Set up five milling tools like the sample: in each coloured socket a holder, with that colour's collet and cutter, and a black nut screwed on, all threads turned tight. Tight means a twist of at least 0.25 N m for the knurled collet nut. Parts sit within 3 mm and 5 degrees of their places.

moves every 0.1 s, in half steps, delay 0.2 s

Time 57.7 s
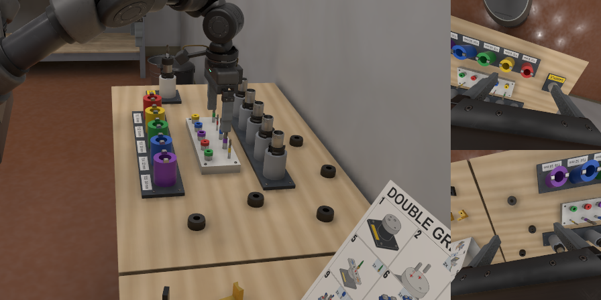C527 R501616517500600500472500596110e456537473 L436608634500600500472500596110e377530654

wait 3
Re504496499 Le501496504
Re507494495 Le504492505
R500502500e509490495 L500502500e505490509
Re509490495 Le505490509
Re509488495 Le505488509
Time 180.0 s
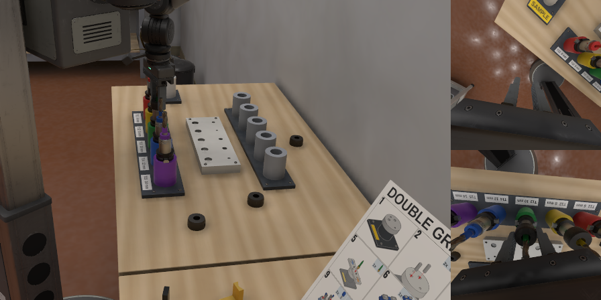C527 R458642592500600500450500587040e505535585 L398615661500600500559500419025e347524684

R502500499500612500500
R502500499500626500500
R502500499500626500500e509514496
R502500499500628500500
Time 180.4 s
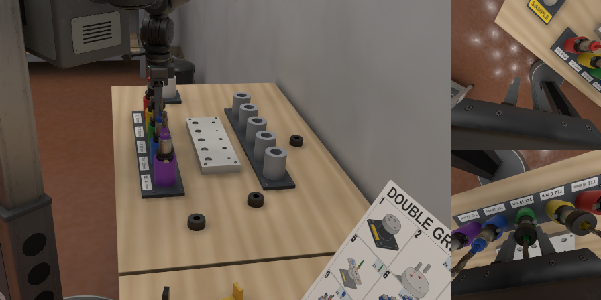C527 R458642592500600500504500600040e507538584 L398615661500600500559500419025e347524684

R501500502502628499500
R501500502499628498500
R503500501500628500500e505512496
R503500501502628499500
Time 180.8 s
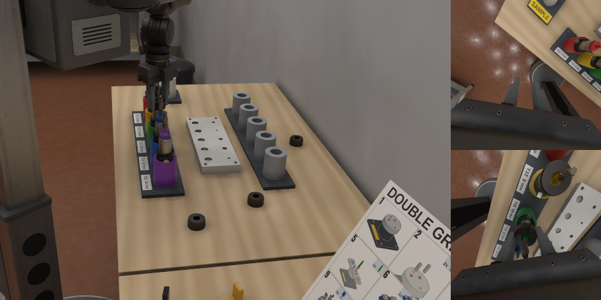C527 R457643592500600500580500560040e509542583 L398615661500600500559500419025e347525684

R503500501501626497500
R503500501499626498500
R503500501500628500500
R502500499501628497500e504510499
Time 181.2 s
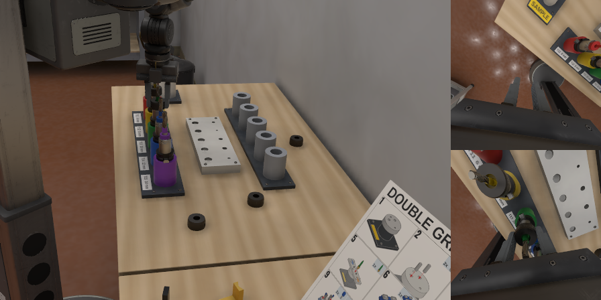C527 R457643592500600500597500475040e510545582 L398615661500600500559500419025e347525684

R502500499499628498500
R503500501499626498500e500504500
R504500499500626500500e496492501
R504500499499628498500
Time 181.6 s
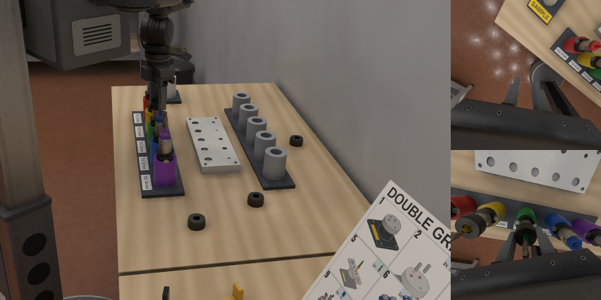C527 R457643592500600500541500409040e511548581 L398615661500600500559500419025e347525684

R504500499499628498500e502502499
R502500499499628498500
R502500499500628500500e497488503
R502500499500630500500
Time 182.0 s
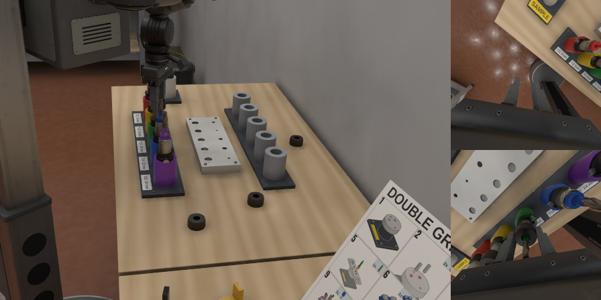C527 R457643592500600500454500411040e511548581 L398615661500600500559500419025e347525684

R502500499500600500500
R502500499500552500500
R502500499500516500500
hold
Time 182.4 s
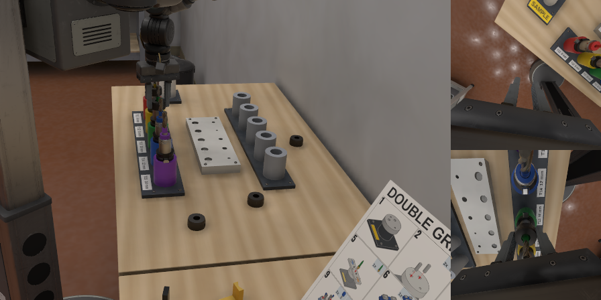C527 R457643593500600500405500468040e511548581 L398615661500600500559500419025e347525684

hold
R502500499500498500510
hold
hold
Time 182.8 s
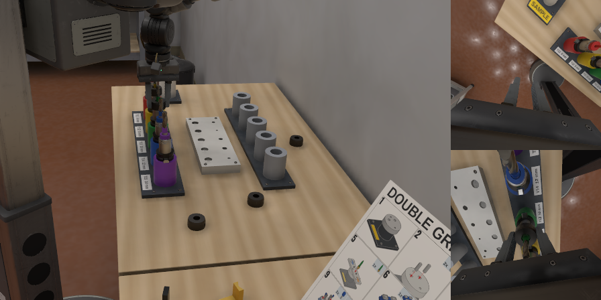C527 R457643592500600500404500471040e511548580 L398615661500600500559500419025e347525684

hold
R499498498500492500509
R497498499500450500500e493488505
R497500499500404500500
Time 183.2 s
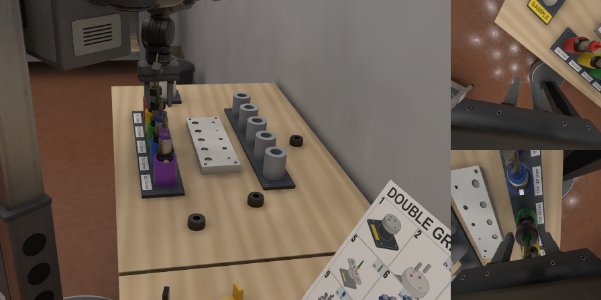C527 R458643592500600500405500469059e511548580 L398615661500600500559500419025e347525684

R500500500500378500500
R502500499500374500500e492480507
R503498501500372500500
R500500500500372500500
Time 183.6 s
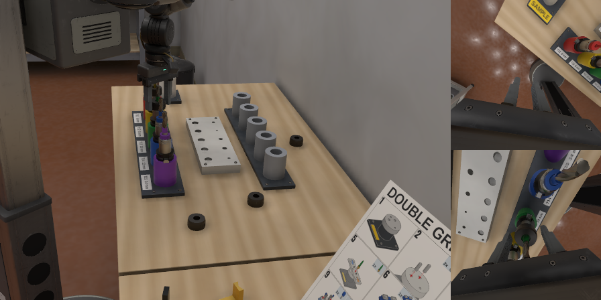C527 R458643592500600500452500412059e510544582 L398615661500600500559500419025e347525684

R500500500500372500500e490480508 Le500502500
R499500498500372500500
R500500500500374500500
R500498500500372500500
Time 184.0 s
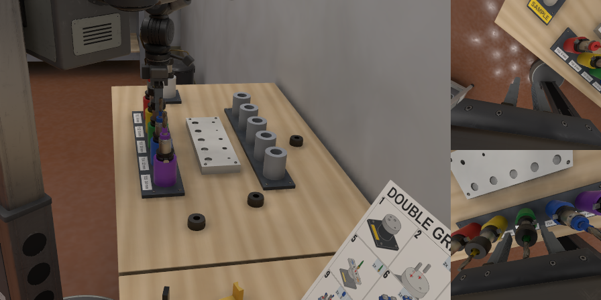C527 R458643592500600500539499408059e508540583 L398615661500600500559500419025e347525684

R500500500500372500500e489480506 Le500498500
R500500500500372500500
R500500500500372500500
R499500498500372500500e489480506
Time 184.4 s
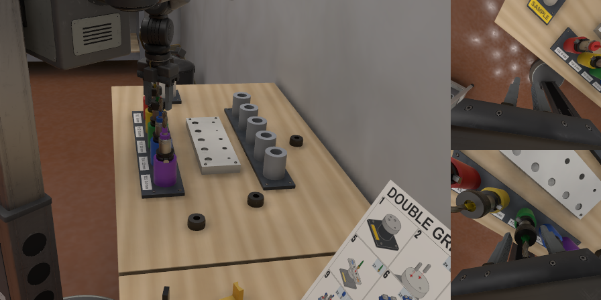C527 R458643593501600500596499473059e506537585 L398615661500600500559500419025e347525684

R500498500501372502500e500498500
R501498502500372500500
R500502500500374500500
R500500500500374500500
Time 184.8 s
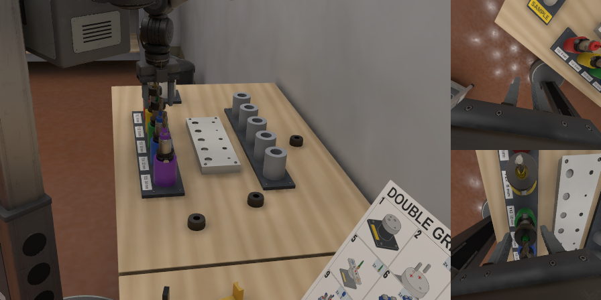C527 R458643593500600500581499559059e505535585 L398615661500600500559500419025e347524684

R499500498500372500500e511508494
R499498498500372500500
R501500497498374501500
R503498501500382500460
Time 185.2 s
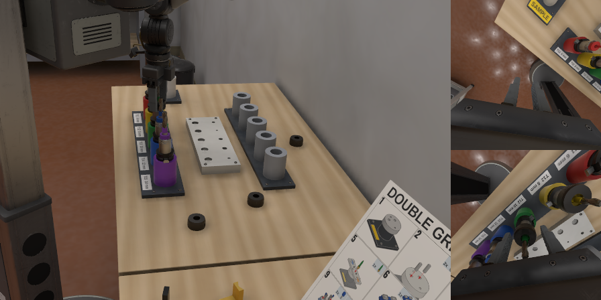C527 R457643592500600501505499600059e505536585 L398615661500600500559500419025e346525684

R500502500500424500460
R500500500500468500460
R500498500500494500460
R500498500500508500490
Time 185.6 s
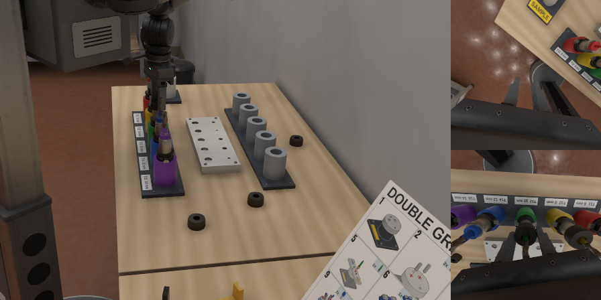C527 R458643592500600500451500587042e504534585 L398615661500600500559500419025e346525684

R500498500500550500490
R500500500500596500490
R500500500500622500500
R500500500500628500500
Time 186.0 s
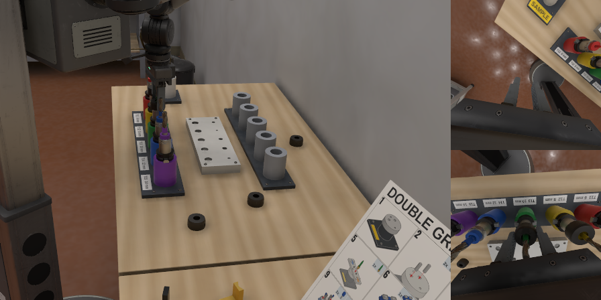C527 R458643592500600500481500598041e505536585 L398615661500600500559500419025e346525684

R500500500500626500500e509516496
R500500500500628500500
R501500502502626499500
R501500502502628499500e505516496
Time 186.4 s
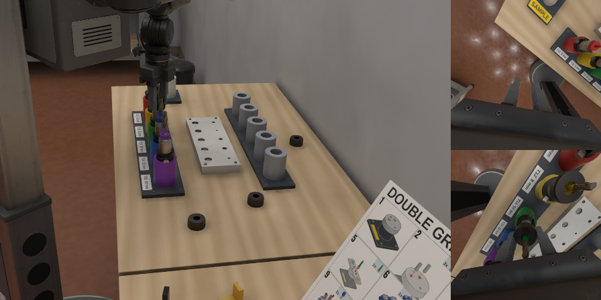C527 R458643592500600500565500576041e507539584 L398615661500600500559500419025e347524684

R503500501502626499500
R503500501500628500500
R503500501500628500500e507512495
R503500501502628499500
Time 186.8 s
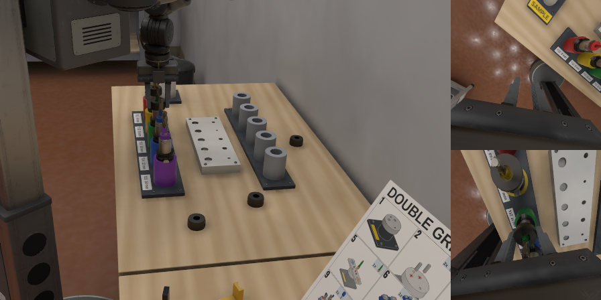C527 R457643592500600500600500497041e509543582 L398615661500600500559500419025e347525684

R503500501501628497500
R503500501499628498500
R504500500499628498500
R504500500502626499500e504514494
